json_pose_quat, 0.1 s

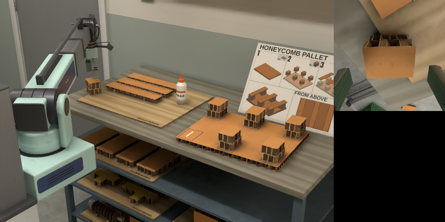R 652 425 95, 0 0 -100, -45 -89 0, 96. Camera -731 -1151 843, 70 58 -41, 63 -78 -2
{"arm": {"position": [0.652, 0.425, 0.095], "rotation": [0.001, -0.973, 0.231, 0.000], "gripper": 0.096}}

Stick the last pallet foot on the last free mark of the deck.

{"arm": {"position": [0.652, 0.425, 0.082], "rotation": [0.000, -0.973, 0.231, 0.000]}}
